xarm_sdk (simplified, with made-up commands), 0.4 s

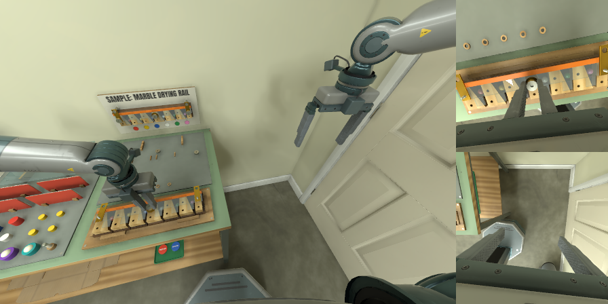R 474 -322 277, 0 0 -100, 0 -100 0, 128. L 402 264 62, 0 -1 -100, 10 -100 1, 25. Base. Camera 135 -6 597, 70 -5 -72, -7 -100 0
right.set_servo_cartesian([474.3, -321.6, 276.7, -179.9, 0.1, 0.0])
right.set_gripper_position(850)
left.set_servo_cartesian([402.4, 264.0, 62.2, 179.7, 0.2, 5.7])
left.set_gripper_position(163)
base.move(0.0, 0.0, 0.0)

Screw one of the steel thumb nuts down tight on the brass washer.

right.set_servo_cartesian([474.5, -321.6, 276.8, -180.0, 0.1, 0.0])
left.set_servo_cartesian([402.4, 264.0, 60.6, 179.8, 0.1, -50.8])
left.set_gripper_position(1)
